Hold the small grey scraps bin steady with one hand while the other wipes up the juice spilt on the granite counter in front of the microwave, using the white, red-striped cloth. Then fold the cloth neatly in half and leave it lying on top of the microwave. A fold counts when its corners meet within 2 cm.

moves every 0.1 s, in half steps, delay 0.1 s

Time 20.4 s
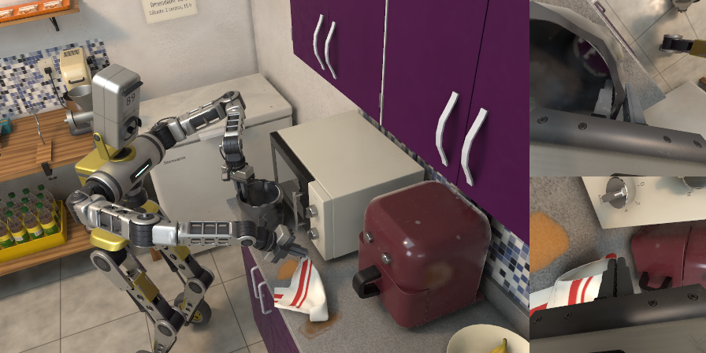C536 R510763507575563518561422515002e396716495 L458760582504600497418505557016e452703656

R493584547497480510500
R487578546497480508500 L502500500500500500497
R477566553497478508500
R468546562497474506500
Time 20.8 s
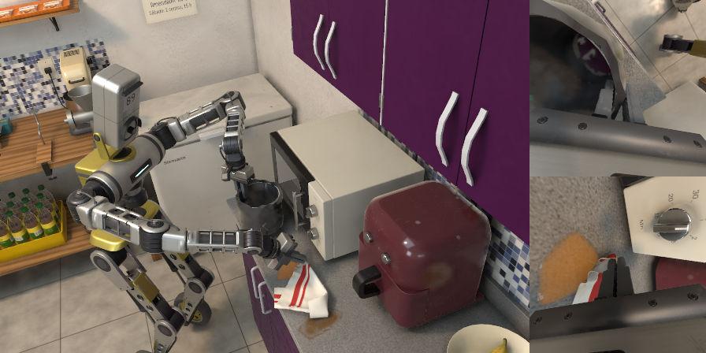C536 R507780517567568528563427526002e400726500 L458760582504600497418505557015e452703656

R463528572497470506500
R461512573497470506500
R459504567498472504500
R444502540498480504500 L500500500500500500497
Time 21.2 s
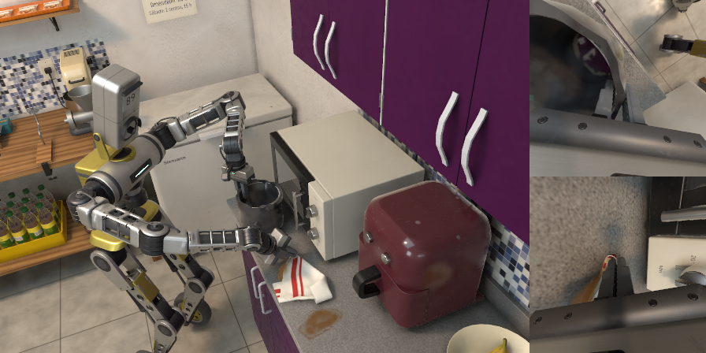C536 R500785532557572539559431541002e399728499 L458760582504600497418505557015e452703656

R431502509498488502500e464466446
R421502490500494502500
R418502483500496502500
R423502476500498502500
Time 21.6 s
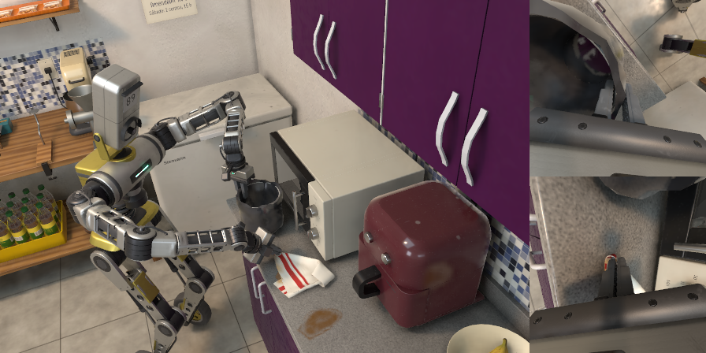C536 R485785534554573543556431546002e392722489 L458760582504600497418506557015e452703656

R436502469502504502500
R468502449502512500500
R501502438502520498500
R533502454502518498500 L500500500
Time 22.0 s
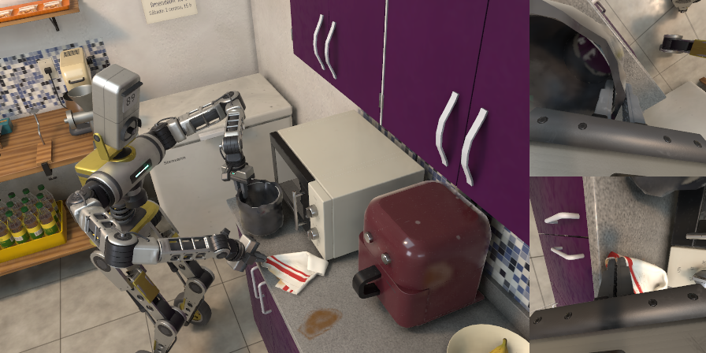C536 R475785525556572541558431542002e382718479 L458760582504600497418506557015e452703656

R554502482500512498500
R571502508
R579502524
R582502531
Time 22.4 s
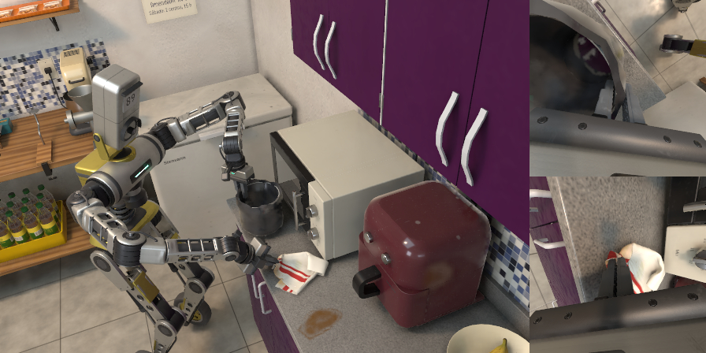C536 R486785522560571537561430537002e386721483 L458760582505600497418506557015e452703656

R578502536
R563502542500496500500
R541502548498490502500
R504502554498482502500
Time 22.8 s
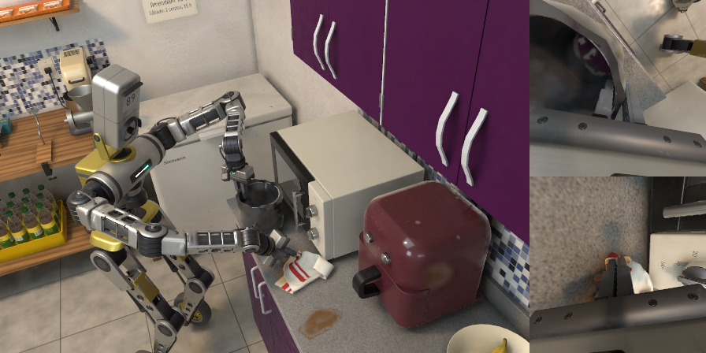C536 R501785530559572538560430539002e398728498 L458760582505600497418506557015e452703656

R468502554498478502500
R440502526498484502500e475474454
R427502496
R421502476
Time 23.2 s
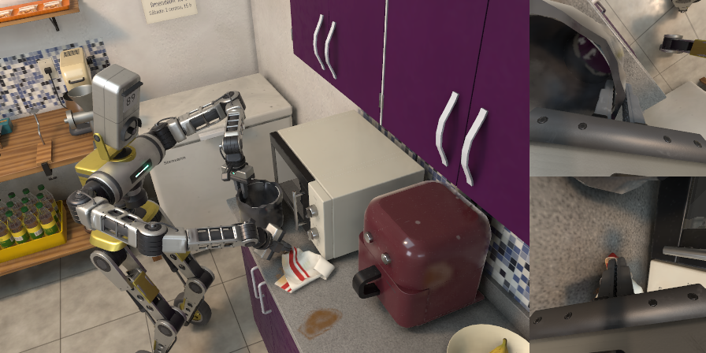C536 R494785538553573543556432546002e398727498 L458760582504600497418506557015e452703656

R424502466
R443502452502508500500
R465502437502516498500
R486502423502524498500
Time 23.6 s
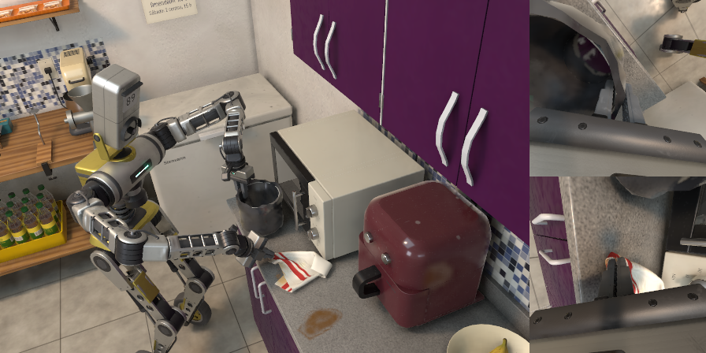C536 R480785529555572542557431543002e387721484 L458760582504600497418506557015e452703656

R501502413502528498500
R514502420502528496500e487490489
R527502435502524496500e502494502
R551502466502518498500
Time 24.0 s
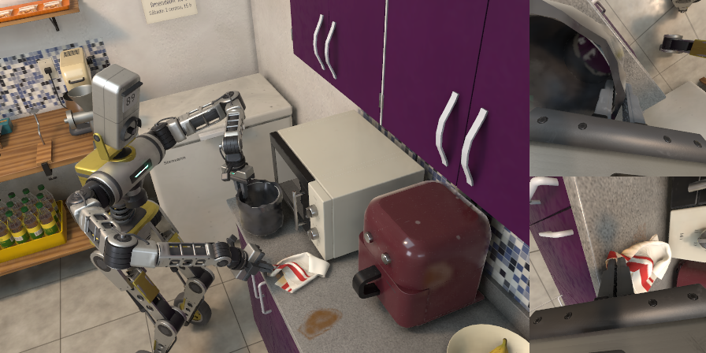C536 R481785513564570532563428531002e381718479 L458760582504600497418506557015e452703656

R572502496
R582502515500506500500
R583502521
R575502528
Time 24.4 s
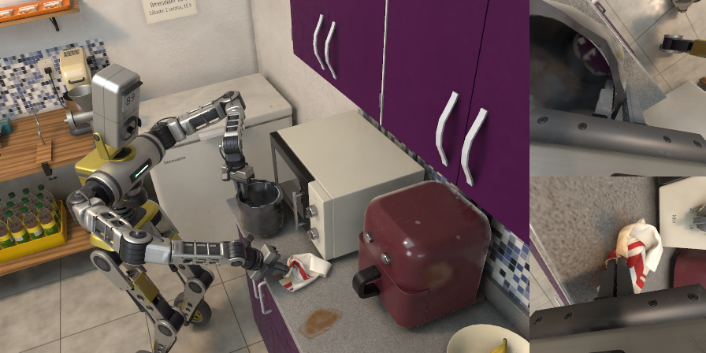C536 R496785512566569528564428526002e390723486 L458760582505600497418506557015e452703656

R562502536498496500500
R528502553498486500500
R491502565498478502500
R461502548498478504500
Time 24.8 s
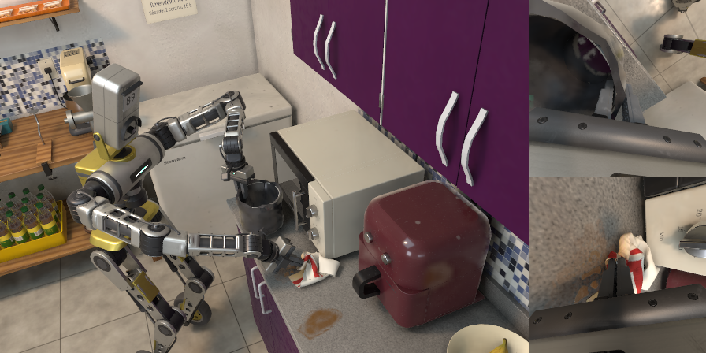C536 R505785521565570531563428531002e399729500 L458760582505600497418506557015e452703656

R440502523498484504500
R425502498500492502500
R421502480
R439502460502506500500e452470445
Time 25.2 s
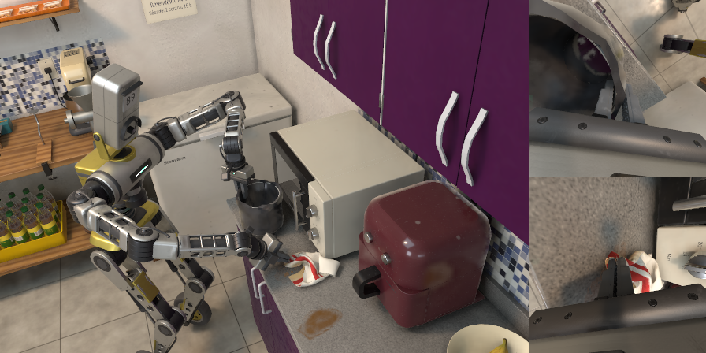C536 R492785524561571536561430537002e393725491 L458760582504600497418506557015e452703656

R464502442502514500500e462476464
R486502425502522498500
R501496419502528496500
R515474430502526496500
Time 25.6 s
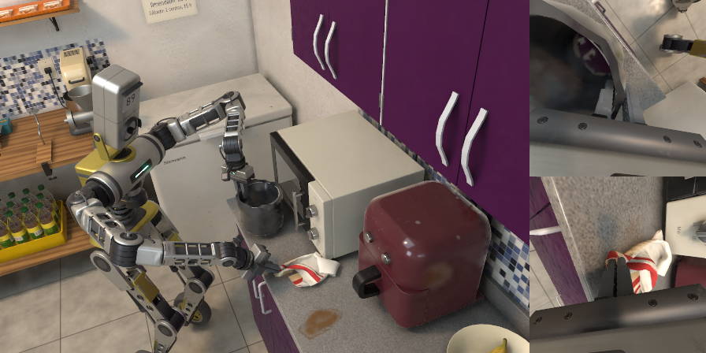C536 R486785511566569529563428528002e385720481 L458760582504600497418506557015e452703656

R525446449501522494500
R531418469501518494500
R534400480501516494500
R533398474501516492500 L500500498
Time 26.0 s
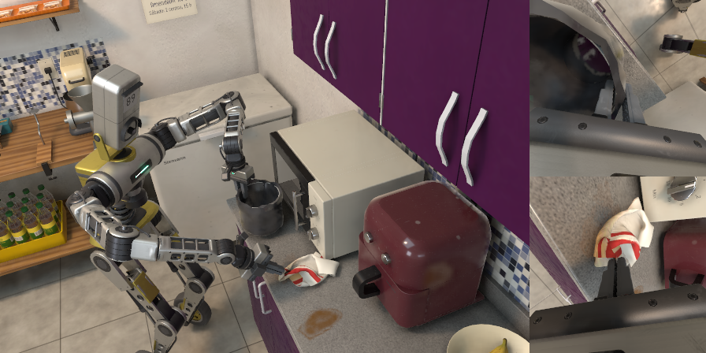C536 R491772502572566520564425517002e383713481 L458760582504600497418506557015e452703656

R530406459501518492500 L502500496
R526416439501522490500e497462508 L503500492
R522422423501526488500e495464507 L503500490
R519426415501526488500e494474505 L503500492
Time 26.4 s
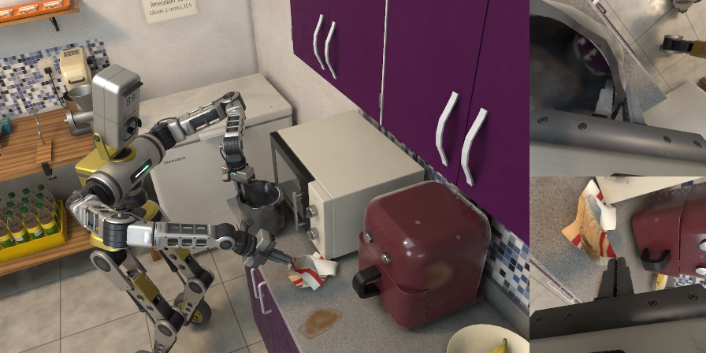C536 R497753491578561509561421508002e383704483 L458760581504600497418505557015e452703655

R515434418501524490500 L503500492
R513446434501520490500
R511462455501516492500 L502500496
R505480475
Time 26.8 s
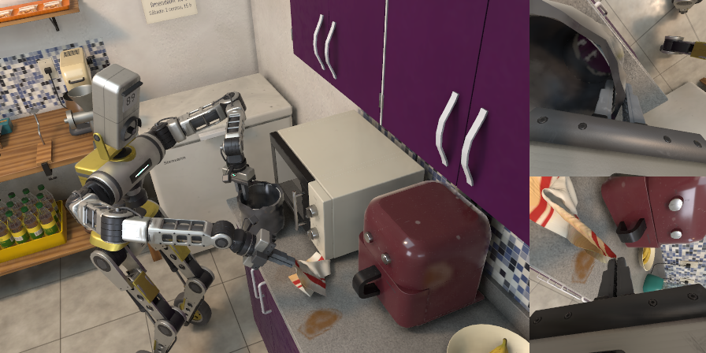C536 R500740476583555496555417497002e383700484 L459760579504600497418505557015e453703653

hold
hold
hold
hold
